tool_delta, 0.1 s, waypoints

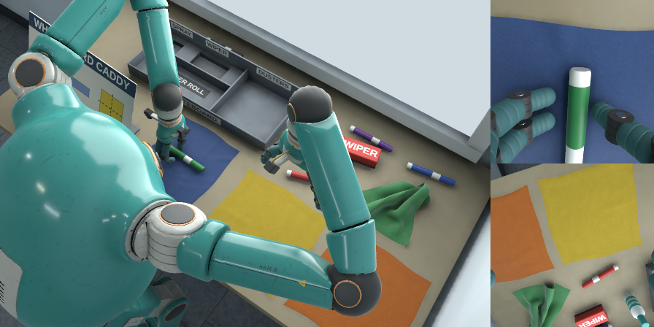R 124 930 544, -1 100 1, -66 -1 75, 126, tips 0 -75 146, 12 74 147, -12 74 147. L -162 1244 813, -1 100 0, 59 1 81, 32, tips 0 25 146, 12 -24 147, -12 -23 147. Base. Camera 1264, 2 85 53, 100 -3 0

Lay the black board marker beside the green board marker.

R500500501501500500500 L500500480499499500501t500500500i500500500m500500500 B500500500
